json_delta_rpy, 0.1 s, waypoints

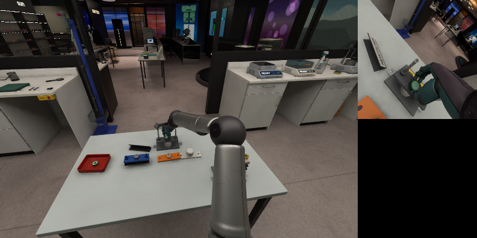R 732 19 76, 0 0 -100, 98 21 0, 28, tips 16 25 124, 24 68 125, 6 67 124, -10 43 56, -22 42 51. Base. Camera 29 130 673, 81 -22 -54, -26 -97 0

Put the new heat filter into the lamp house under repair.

{"arm": {"position": {"x": 0.1, "y": 0.1, "z": -1.0}, "rotation": {"roll": 0.0, "pitch": 0.1, "yaw": 0.0}, "grip": 0.40, "thumb": {"thumb_x": 0.0, "thumb_y": -6.0, "thumb_z": 0.0}, "index": {"index_x": 0.0, "index_y": 7.0, "index_z": 0.0}, "middle": {"middle_x": 0.0, "middle_y": 9.0, "middle_z": 1.0}, "ring": {"ring_x": 0.0, "ring_y": 0.0, "ring_z": 3.0}, "little": {"little_x": 0.0, "little_y": -1.0, "little_z": 2.0}}, "base": {"forward": 0.2, "left": 0.2, "turn_left": 0.0}}
